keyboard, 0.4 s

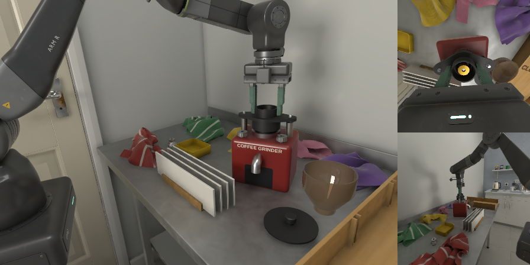R 170 187 645, 0 100 0, 87 0 -49, 58. Base. Camera 396, -2 35 94, 100 7 0

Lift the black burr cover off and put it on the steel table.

> r47 x9
